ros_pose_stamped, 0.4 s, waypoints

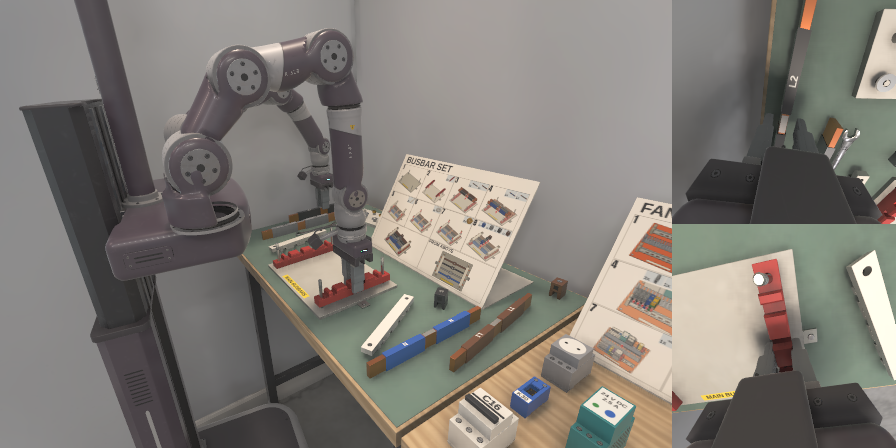R 355 -167 898, 0 0 -100, 17 -99 0, 23. L 486 403 903, -1 0 -100, 16 -99 0, 30. Base. Camera 60 -855 1361, 33 87 -38, 93 -37 -6
right_pose: {position: {x: 0.3553, y: -0.1671, z: 0.8979}, orientation: {x: -0.996, y: -0.085, z: 0.002, w: 0.000}}
right_gripper: {position: 0.0235}
left_pose: {position: {x: 0.4863, y: 0.4030, z: 0.9026}, orientation: {x: 0.997, y: 0.079, z: -0.005, w: 0.000}}
left_gripper: {position: 0.0304}
base: {forward: 0.0000, left: 0.0000, turn_left: 0.000}

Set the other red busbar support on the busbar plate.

right_pose: {position: {x: 0.3550, y: -0.1664, z: 0.8874}, orientation: {x: -0.996, y: -0.086, z: 0.001, w: 0.000}}
right_gripper: {position: 0.0365}
left_pose: {position: {x: 0.4870, y: 0.4033, z: 0.8805}, orientation: {x: 0.997, y: 0.079, z: -0.001, w: -0.001}}
base: {forward: -0.0001, left: -0.0002, turn_left: 0.000}
